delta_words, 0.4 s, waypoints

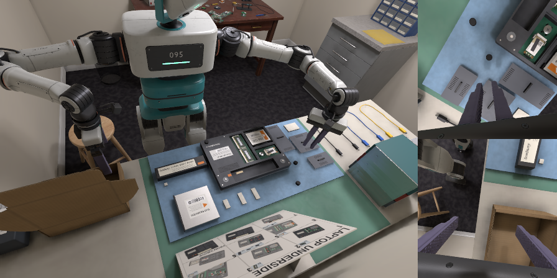R -309 654 430, 0 100 0, 37 0 -93, 128. L 496 677 556, -1 100 0, -90 -1 44, 20. Base. Camera 1631, 7 77 63, 100 -9 0

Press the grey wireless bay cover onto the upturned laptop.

R right 0 L right 61 down 11 near 22 cw 37 tipright 1 B500500500
